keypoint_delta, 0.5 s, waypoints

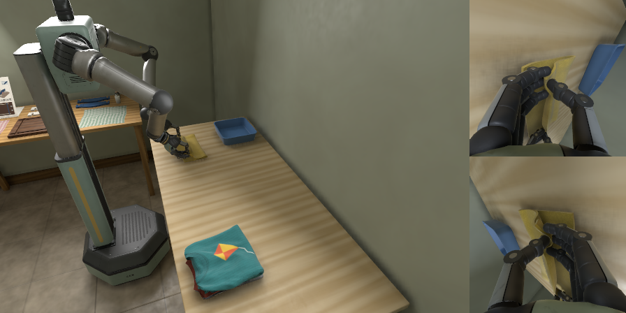R -272 861 1277, 61 74 28, -71 67 -21, 1, tips 0 -5 144, 23 2 144, 0 13 148, -23 3 145. L -355 861 1467, 65 74 19, 68 -67 30, 3, tips 0 7 143, 23 -4 144, 0 -13 148, -23 -4 145. Base. Camera 897, 0 57 82, 100 0 0

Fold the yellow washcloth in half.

R494494496487512499492505500t500500499i500505502m500493498r500504502 L493495498489511496493503498t500501500i500496502m500505498r500496501 B500500500
